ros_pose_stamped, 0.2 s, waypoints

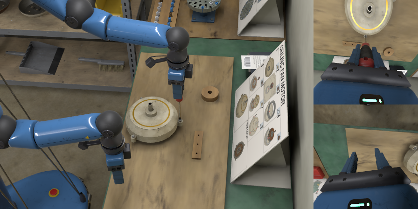R 490 -230 139, 0 0 -100, -15 99 0, 52. L 672 53 199, 0 0 -100, 17 99 0, 33. Base. Camera 717 -1154 1436, -7 68 -73, 100 4 -6
right_pose: {position: {x: 0.4897, y: -0.2297, z: 0.1389}, orientation: {x: 0.075, y: -0.997, z: 0.001, w: 0.001}}
right_gripper: {position: 0.0523}
left_pose: {position: {x: 0.6724, y: 0.0529, z: 0.1989}, orientation: {x: -0.083, y: -0.997, z: -0.002, w: 0.002}}
left_gripper: {position: 0.0326}
base: {forward: 0.0000, left: 0.0000, turn_left: 0.000}

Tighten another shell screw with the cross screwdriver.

right_pose: {position: {x: 0.4897, y: -0.2299, z: 0.1388}, orientation: {x: 0.075, y: -0.997, z: 0.001, w: 0.001}}
left_pose: {position: {x: 0.6727, y: 0.0529, z: 0.1935}, orientation: {x: 0.048, y: -0.999, z: -0.001, w: 0.002}}
left_gripper: {position: 0.0000}
base: {forward: 0.0000, left: -0.0001, turn_left: 0.000}
